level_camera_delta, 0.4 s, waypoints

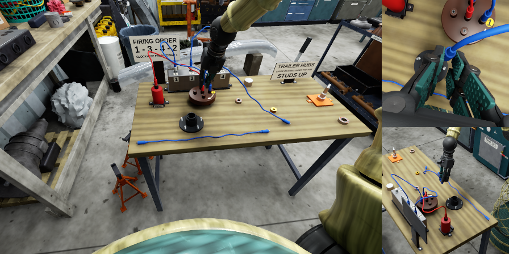R 58 411 672, -19 94 27, 98 18 7, 15. Base. Camera 619, 0 72 69, 100 0 0

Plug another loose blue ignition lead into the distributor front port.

R516513546526477491486 B500500500
